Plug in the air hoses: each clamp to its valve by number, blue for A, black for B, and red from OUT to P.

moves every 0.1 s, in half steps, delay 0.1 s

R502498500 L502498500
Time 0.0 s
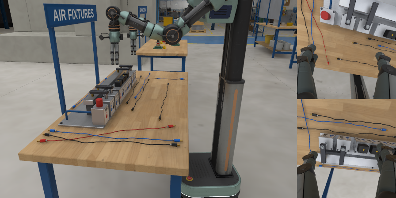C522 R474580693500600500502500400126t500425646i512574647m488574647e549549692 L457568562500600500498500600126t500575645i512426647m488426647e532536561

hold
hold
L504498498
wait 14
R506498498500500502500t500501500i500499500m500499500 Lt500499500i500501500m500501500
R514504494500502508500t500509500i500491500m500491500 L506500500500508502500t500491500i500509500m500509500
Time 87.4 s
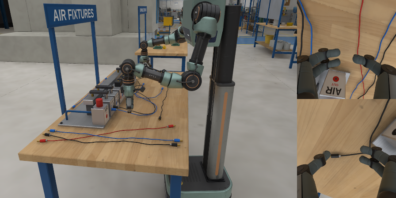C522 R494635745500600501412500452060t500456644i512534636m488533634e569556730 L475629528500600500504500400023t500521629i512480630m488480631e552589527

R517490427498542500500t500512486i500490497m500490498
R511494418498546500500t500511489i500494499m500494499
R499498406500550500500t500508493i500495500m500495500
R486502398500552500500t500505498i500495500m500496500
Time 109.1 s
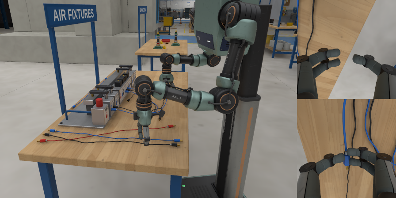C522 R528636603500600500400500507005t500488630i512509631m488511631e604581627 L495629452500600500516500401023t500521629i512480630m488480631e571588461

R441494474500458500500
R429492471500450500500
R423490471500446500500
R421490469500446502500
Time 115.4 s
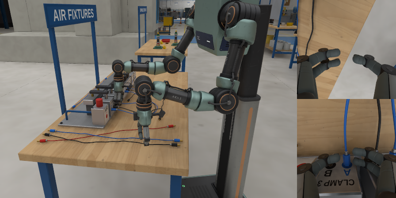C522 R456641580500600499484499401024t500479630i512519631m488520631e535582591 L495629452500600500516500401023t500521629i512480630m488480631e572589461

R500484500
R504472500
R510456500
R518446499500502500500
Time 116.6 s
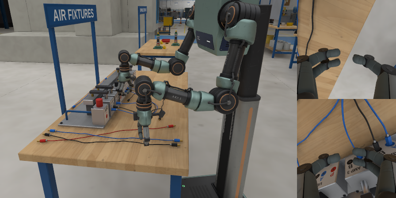C522 R466627583500600500438499422024t500479630i512519631m488520631e543586593 L494629452500600500516500401023t500521629i512480630m488480631e572589461

R525500515500558500500
R525502515500558500500
R523500517500558500500
R521500519500558498500
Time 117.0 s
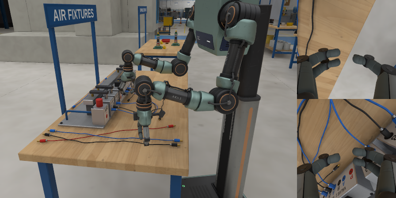C522 R471628586500600500411500454024t500479630i512519631m488520631e547588596 L495629452500600500516500401023t500521629i512480630m488480631e572589461

R515500519500558500500
R511502524500560500500
R509502524500560500500
R507500524500558500500
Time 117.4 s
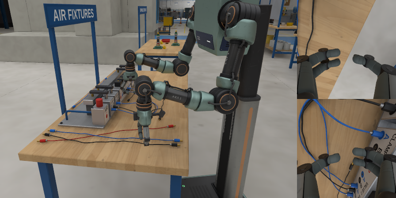C522 R473628591500600500400500495024t500479630i512519631m488520631e550589600 L495629452500600500516500401023t500521629i512480630m488480631e572589461

R507500524500556500500
R507500524500558500500
R507502524500558500500
R505502522500558500500
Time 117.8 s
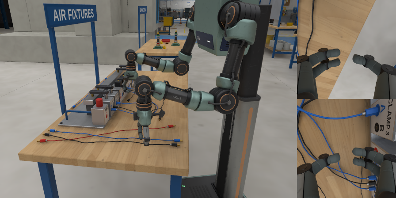C522 R474629596500600500406500535024t500479630i512519631m488520631e551589605 L494629452500600500516500401023t500521629i512480630m488480631e572589461

R505500522498556500500
R505500520500552500500
R505500516500540500500
R504498510500526500500
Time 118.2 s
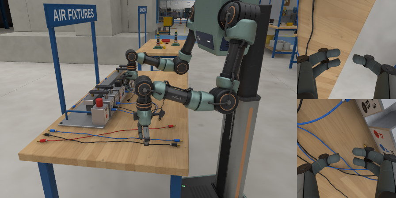C522 R475629600500600500427500568024t500479630i512519631m488520631e552589611 L495629452500600500516500401023t500521629i512480630m488480631e572589461

R502498506500512500500
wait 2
R502498500
hold
B499495499
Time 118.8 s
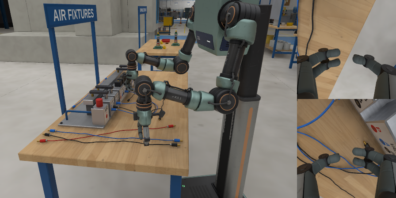C522 R475629601500600500432500574024t500479630i512519631m488520631e552588612 L494629452500600500516500401023t500521629i512480630m488480631e572589461

B498487496
B496477493
B494469490
B492460487
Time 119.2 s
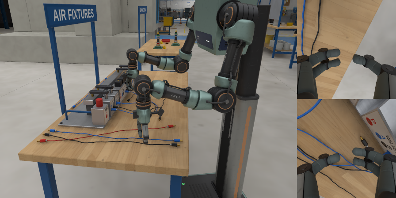C522 R476629608500600500433500575024t500479630i512519631m488520631e553588617 L494630459500600501515501401023t500521629i512480630m488480631e571589466

B491452484
B490446482
B489440481
B488435479
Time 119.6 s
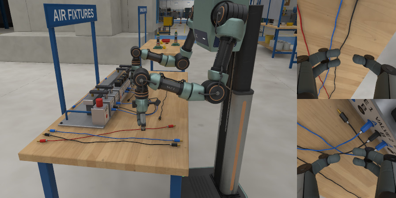C522 R481629635500600500437500578024t500479630i512519631m488520631e558588638 L491629486500600500510500401023t500521629i512480630m488480631e569589486

B487431477
B486430476
B486429477
B486429477
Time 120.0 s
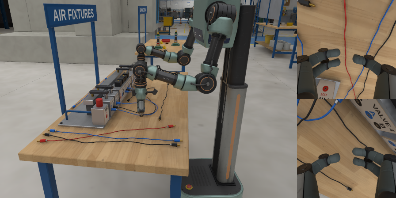C522 R489629672500600500442500582024t500479630i512519631m488520631e566588669 L490629522500600500504500400023t500521629i512480630m488480631e568589516

B487432478
B487434478
B488439480
B489445482
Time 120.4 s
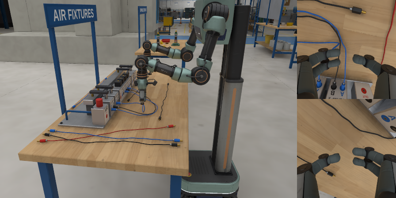C522 R501629708500600499448501585024t500479630i512519631m488520631e577588701 L492629559500600500497500400023t500521629i512480630m488480631e569589548

B491449483
B492456486
B494465488
B495475491
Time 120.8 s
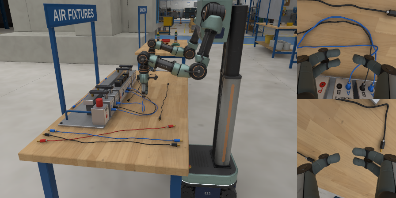C522 R510629733500600499452501587024t500479630i512519631m488520631e586588724 L494629584500600500493500400023t500521629i512480630m488480631e570589572

B497483494
hold
hold
hold
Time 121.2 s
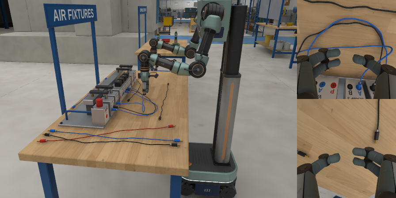C522 R513629740500600499453501588024t500479630i512519631m488520631e590588732 L495629591500600500491500400023t500521629i512480630m488480631e571588580

hold
hold
hold
L490498510500502500500
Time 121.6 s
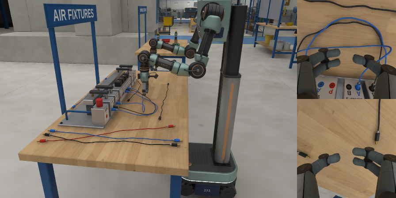C522 R512629740500600500453500588024t500479630i512519631m488520631e590588731 L495629591500600500491500400023t500521629i512480630m488480631e571589580

L475502519500506500500
L453506534500510500500
L438510548500514500500
L426510559500516502500
